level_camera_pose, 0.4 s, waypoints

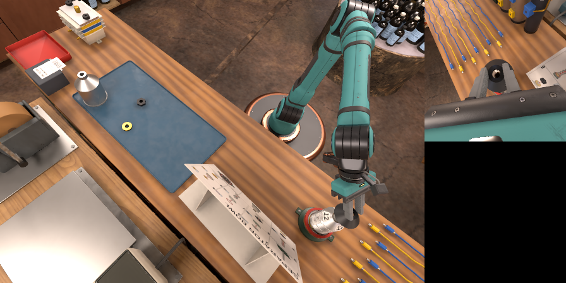R 459 633 119, 30 71 -63, -90 0 -43, 29. Base. Camera 874, 7 88 46, 100 -8 0
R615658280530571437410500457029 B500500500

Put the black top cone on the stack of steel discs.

R615660280530571437410500457019
